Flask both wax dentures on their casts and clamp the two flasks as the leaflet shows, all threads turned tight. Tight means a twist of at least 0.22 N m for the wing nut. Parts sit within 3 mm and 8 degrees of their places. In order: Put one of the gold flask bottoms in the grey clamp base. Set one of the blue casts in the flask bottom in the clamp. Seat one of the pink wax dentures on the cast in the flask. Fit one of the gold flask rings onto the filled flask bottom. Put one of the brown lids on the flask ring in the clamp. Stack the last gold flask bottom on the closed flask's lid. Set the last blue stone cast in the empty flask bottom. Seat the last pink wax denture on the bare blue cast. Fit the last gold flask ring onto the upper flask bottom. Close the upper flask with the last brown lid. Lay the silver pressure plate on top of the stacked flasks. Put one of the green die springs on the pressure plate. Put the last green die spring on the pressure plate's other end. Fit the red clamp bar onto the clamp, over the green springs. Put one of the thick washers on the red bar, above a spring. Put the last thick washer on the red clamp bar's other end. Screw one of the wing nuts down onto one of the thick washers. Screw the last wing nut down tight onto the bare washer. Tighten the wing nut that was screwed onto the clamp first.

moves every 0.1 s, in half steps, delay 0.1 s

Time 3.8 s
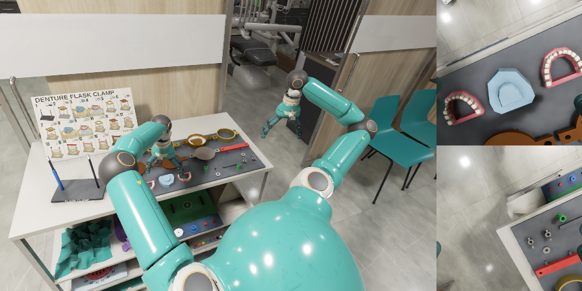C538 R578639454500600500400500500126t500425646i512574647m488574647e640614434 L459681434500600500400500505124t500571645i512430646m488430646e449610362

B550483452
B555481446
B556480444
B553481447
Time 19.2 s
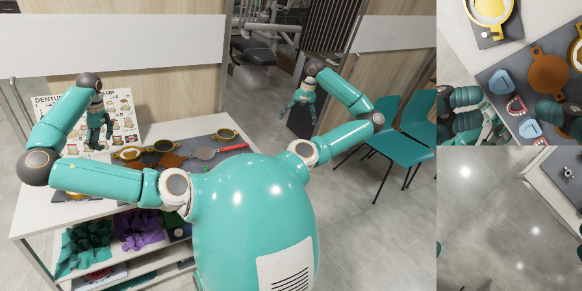C538 R603640488500600500405500532126t500425646i512574647m488574647e656614448 L409646428499600499524501597042t500531632i512471630m488471630e404609358

L598556523500596498500t500498495
L590572522500588498500
L584582522500582498500i500503499m500503499
L580586521500578498500t500498499i500500501m500500501e501500553
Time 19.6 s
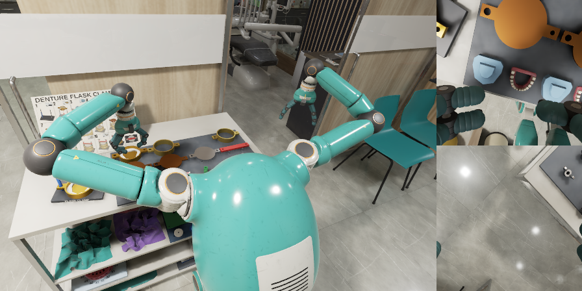C538 R603640488500600500405500532126t500425646i512574647m488574647e656614448 L430657434498600499583502556042t500531630i512472630m488472630e403608366

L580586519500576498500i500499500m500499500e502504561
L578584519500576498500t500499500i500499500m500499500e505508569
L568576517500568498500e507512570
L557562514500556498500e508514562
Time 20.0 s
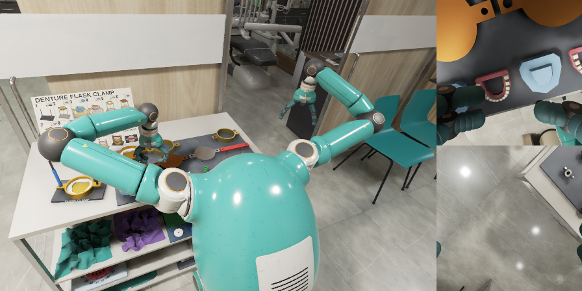C538 R603640488500600500405500532126t500425646i512574647m488574647e656614448 L448676438499600499600501499040t500529629i512472631m488472631e404609380

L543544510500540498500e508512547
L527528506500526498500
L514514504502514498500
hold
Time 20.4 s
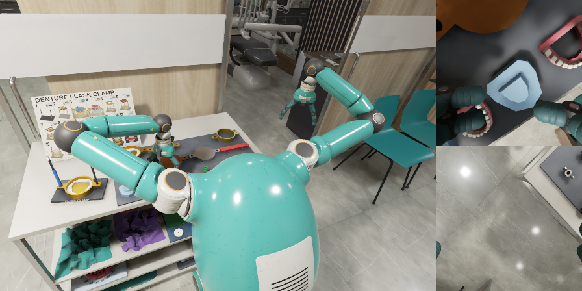C538 R603640488500600500405500532126t500425646i512574647m488574647e656614448 L458687441499600499594501467040t500529630i512472630m488472630e406611391

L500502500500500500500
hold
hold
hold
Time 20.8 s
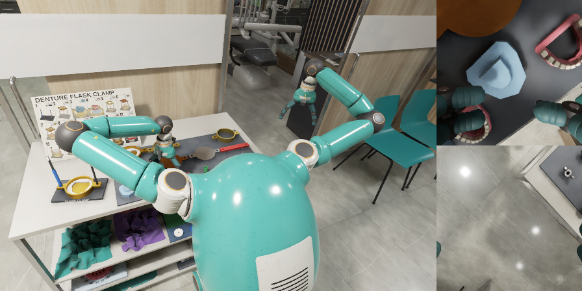C538 R603640488500600500405500532126t500425646i512574647m488574647e656614448 L459687441499600500594500465040t500529630i512472630m488472630e406612392

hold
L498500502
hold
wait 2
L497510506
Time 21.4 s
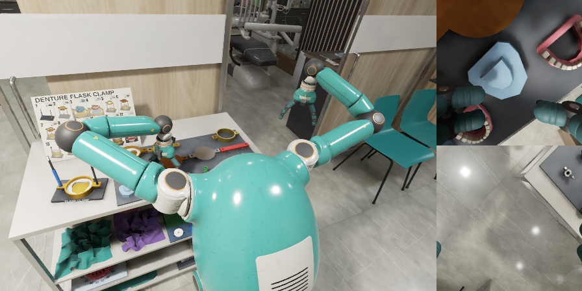C538 R603640488500600500405500532126t500425646i512574647m488574647e656614448 L458687441499600500594500465040t500529630i512472630m488472630e406612392

L494522511500498500500
L492536515500496500500
L492544517
L494538511500498500500
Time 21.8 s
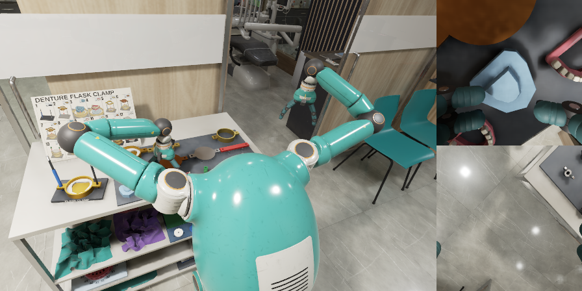C538 R603640488500600500405500532126t500425646i512574647m488574647e656614448 L457693444499600500594500467040t500529630i512472630m488472630e406614394

L499526504
L500514500
L500504500
hold
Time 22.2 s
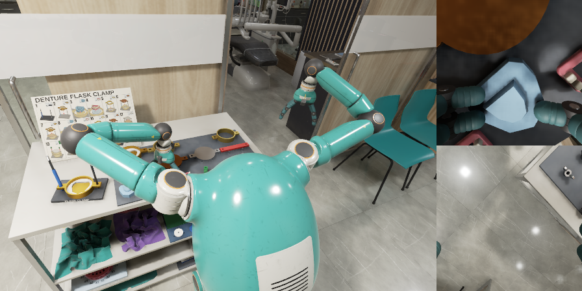C538 R603640488500600500405500532126t500425646i512574647m488574647e656614448 L457698445499600499594501467040t500529629i512472630m488472630e406617396

hold
Lt500495500i500505500m500505500
hold
Lt500495500
Li500505500m500505500
Lt500498500m500505500
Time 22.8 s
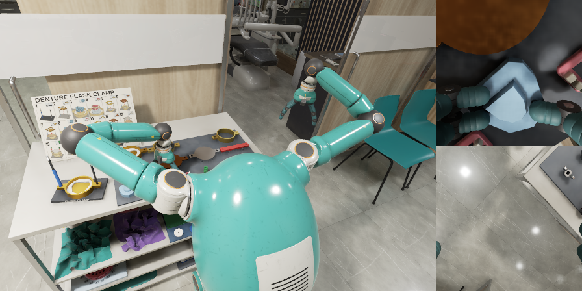C538 R603640488500600500405500532126t500425646i512574647m488574647e656614448 L457698445499600500594501467031t500525630i512477630m488477630e406617396

Lt500498500i500504500m500505500
Lt500502500i500504500m500499500
Li500502501m500499500
Lt500498498i500501499m500502499
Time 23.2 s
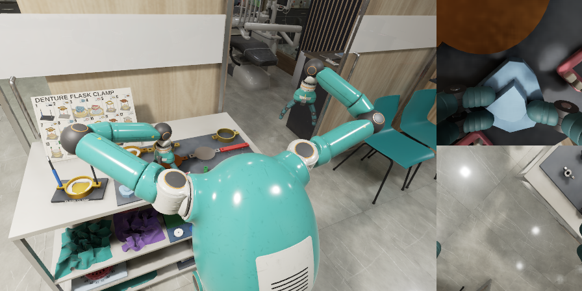C538 R603640488500600500405500532126t500425646i512574647m488574647e656614448 L457698445499600500594501467027t500524630i512481631m488479631e406617396

Lt500495498i500502499m500504499
Lt500494498i500503498m500505498
Lt500496499
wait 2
L500488500
L498470500
L490442497e500468474
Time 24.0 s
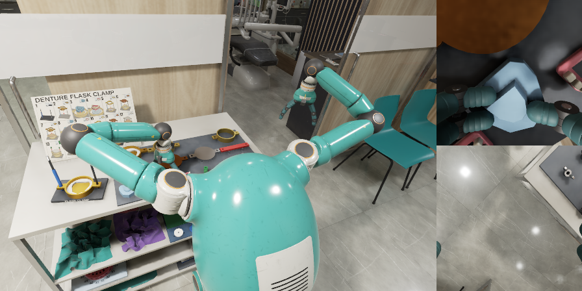C538 R603640488500600500405500532126t500425646i512574647m488574647e656614448 L457697445499600499594500467025t500523629i512481630m488480630e406617396

L475420493500502500500
L452410485500506500500t500495498
L430410480500508500500m500505498
L420410477500508500500t500494497i500504498
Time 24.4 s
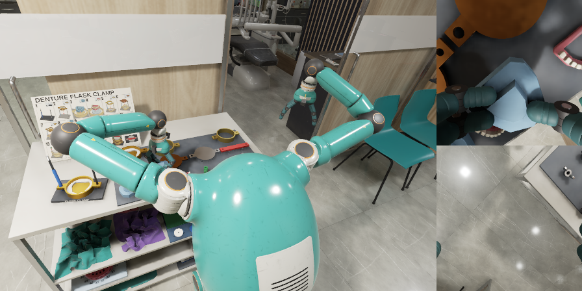C538 R603640488500600500405500532126t500425646i512574647m488574647e656614448 L451681443499600500594501465025t500523629i512481630m488480630e404611386

L418408477500508500500
L416410476498508502500
L414414476498508502500
L407424473500508502500
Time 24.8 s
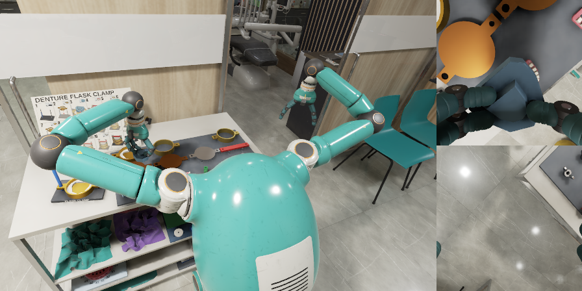C538 R603640488500600500405500532126t500425646i512574647m488574647e656614448 L433661437500600500591500459025t500523629i512481630m488480630e403609369

L397438470500510500500
L389456467498512500500
L386474466498512502500
L382488466500510502500
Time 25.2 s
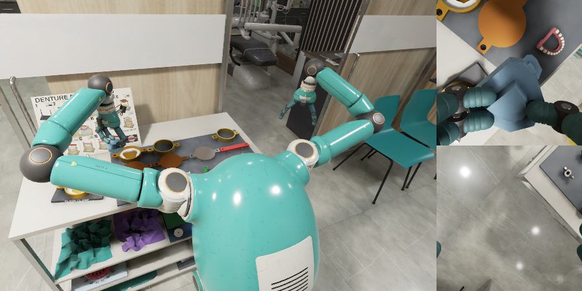C538 R603640488500600500405500532126t500425646i512574647m488574647e656614448 L410647430501600500588499453025t500523629i512481630m488480630e403610360

L380496465500510502500
L382504466500512502500
L389518469499512504500
L422558479499508504500
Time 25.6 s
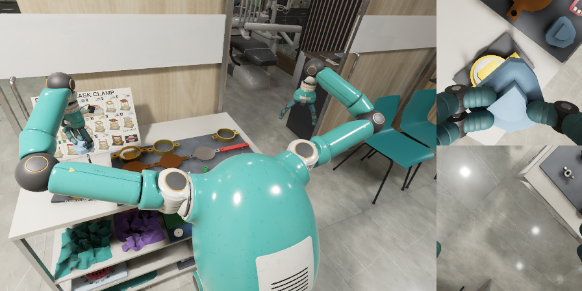C538 R603640488500600500405500532126t500425646i512574647m488574647e656615448 L385646422501600500584499445025t500523629i512481630m488480630e403612355

L459600488
L484620496500502502500
L496622499
L500612500
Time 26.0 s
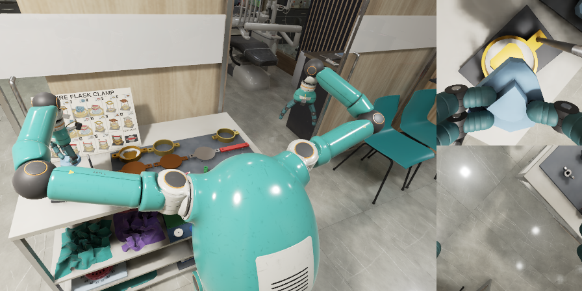C538 R603640488500600500405500532126t500425646i512574647m488574647e656615448 L373665418500600499581499442025t500523629i512481630m488480630e403615351

L502594500
L502564500
L500538500
L500518500
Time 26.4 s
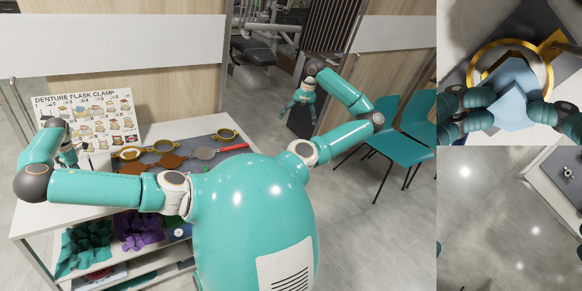C538 R603640488500600500405500532126t500425646i512574647m488574647e656615448 L373685419499600499581500442025t500523629i512481630m488480630e402617351

hold
hold
hold
L500506500498498500500
L500514500
